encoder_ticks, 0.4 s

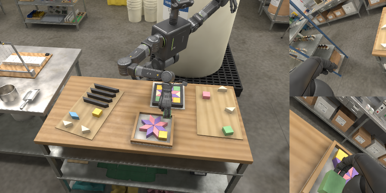R joints 88 79 -77 102 55 -85 73, 476 -516 98, -1 1 -100, 64 -77 -1, 45, tips 15 17 124, 24 77 125, 7 77 125, -10 42 56, -22 42 51. L joints 163 62 -86 107 115 -115 51, 265 288 452, 0 0 -100, -100 0 0, 96, tips 15 12 123, 21 -106 124, 4 -106 125, -13 -107 122, -28 -104 102. Torso joints 241. Base. Camera 1071 -1229 1100, -54 48 -69, 67 74 -1
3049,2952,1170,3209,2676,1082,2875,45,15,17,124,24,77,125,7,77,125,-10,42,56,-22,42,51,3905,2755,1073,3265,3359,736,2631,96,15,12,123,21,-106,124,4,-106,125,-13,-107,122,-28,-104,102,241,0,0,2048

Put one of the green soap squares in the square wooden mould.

3035,2962,1166,3205,2670,1104,2874,30,16,29,122,23,71,125,6,71,124,-10,42,57,-21,42,51,3905,2755,1073,3265,3359,736,2630,96,15,12,123,21,-106,124,4,-106,125,-13,-107,122,-28,-104,102,241,0,0,2048
